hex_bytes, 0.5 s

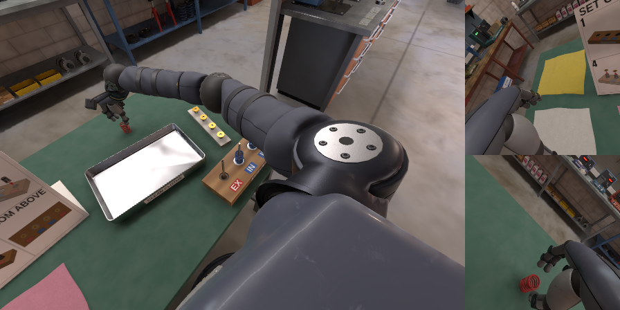R -426 508 521, 0 100 0, -91 0 42, 41, tips 15 20 124, 24 76 125, 6 75 125, -10 40 66, -21 39 60. L -605 333 -295, 0 100 0, 100 0 -9, 96, tips 15 12 123, 21 -106 124, 4 -106 125, -13 -107 122, -28 -104 102. Base. Head -50 55. Camera 574, 0 82 57, 100 0 0

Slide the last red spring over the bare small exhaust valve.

8018039588008008009597FE8037FD7FD7F88008007F57FD8017FF8087FD8077FF800800800800800800000800800800800800800800800800800800800800800800800800800800800
